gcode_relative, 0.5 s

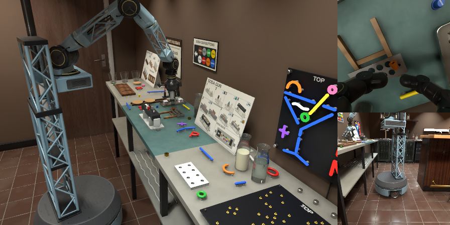R 680 -261 969, 8 -2 -100, 65 76 3, 19, tips 0 -22 158, 30 124 157, 0 20 160, -30 124 157. Base. Camera -292 -1566 1554, 54 75 -37, 81 -58 0

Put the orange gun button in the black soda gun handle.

G91 G1 X1.7 Y0.8 Z-0.4 A-1.2 B-2.8 C-32.1 S19.2
M100 (index) 0.0 0.1 -1.1
